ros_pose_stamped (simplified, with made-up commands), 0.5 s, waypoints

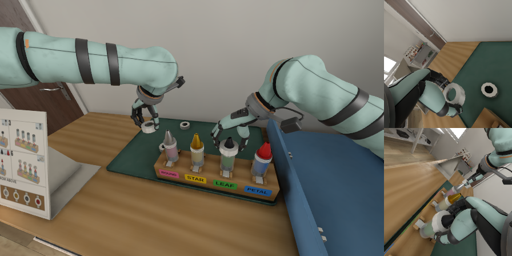R 516 10 1011, -1 0 -100, 9 100 0, 44, tips 12 11 104, 18 68 105, 4 67 105. L 549 263 1033, 0 0 -100, -21 -98 0, 44, tips 13 -10 104, 18 -67 105, 3 -66 105. Base. Head 14 21. Camera 222 24 1275, 79 23 -57, 24 -97 -6
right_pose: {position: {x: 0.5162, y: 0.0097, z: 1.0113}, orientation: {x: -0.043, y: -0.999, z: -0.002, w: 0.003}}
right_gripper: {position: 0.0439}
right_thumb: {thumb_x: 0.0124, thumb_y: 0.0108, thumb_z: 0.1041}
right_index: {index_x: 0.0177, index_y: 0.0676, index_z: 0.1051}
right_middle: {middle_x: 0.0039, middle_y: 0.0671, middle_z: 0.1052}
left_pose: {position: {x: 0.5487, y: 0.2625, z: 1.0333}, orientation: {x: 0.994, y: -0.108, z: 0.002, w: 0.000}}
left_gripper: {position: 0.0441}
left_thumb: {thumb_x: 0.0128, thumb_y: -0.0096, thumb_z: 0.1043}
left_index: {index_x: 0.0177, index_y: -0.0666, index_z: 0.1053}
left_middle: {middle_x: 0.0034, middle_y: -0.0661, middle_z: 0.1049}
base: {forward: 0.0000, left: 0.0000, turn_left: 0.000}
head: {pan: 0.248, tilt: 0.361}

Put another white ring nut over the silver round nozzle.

right_pose: {position: {x: 0.5159, y: 0.0086, z: 1.0116}, orientation: {x: -0.044, y: -0.999, z: -0.001, w: 0.002}}
right_gripper: {position: 0.0290}
right_thumb: {thumb_x: 0.0134, thumb_y: 0.0231, thumb_z: 0.1025}
right_index: {index_x: 0.0173, index_y: 0.0597, index_z: 0.1041}
right_middle: {middle_x: 0.0033, middle_y: 0.0620, middle_z: 0.1040}
left_pose: {position: {x: 0.5181, y: 0.1874, z: 1.0567}, orientation: {x: 0.985, y: -0.170, z: 0.001, w: -0.001}}
left_gripper: {position: 0.0282}
left_thumb: {thumb_x: 0.0143, thumb_y: -0.0304, thumb_z: 0.1013}
left_index: {index_x: 0.0172, index_y: -0.0532, index_z: 0.1032}
left_middle: {middle_x: 0.0034, middle_y: -0.0601, middle_z: 0.1039}
base: {forward: 0.0001, left: 0.0000, turn_left: 0.000}
head: {pan: 0.247, tilt: 0.359}
